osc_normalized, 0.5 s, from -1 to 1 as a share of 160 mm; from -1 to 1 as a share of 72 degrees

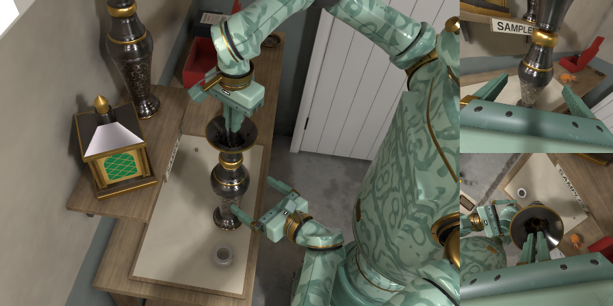R 473 -17 1212, -1 0 -100, 88 -48 -1, 6. L 408 33 1028, 77 -59 -24, -61 -79 0, 110. Base. Camera 397 535 1816, 9 -61 -78, -98 -17 2

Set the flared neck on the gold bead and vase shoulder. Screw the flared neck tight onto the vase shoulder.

[0.004, 0.002, -0.010, -0.001, 0.001, 0.135, 0.85, 0.071, -0.048, -0.018, 0.000, 0.000, 0.000, -1.00, 0.000, 0.000, 0.000]
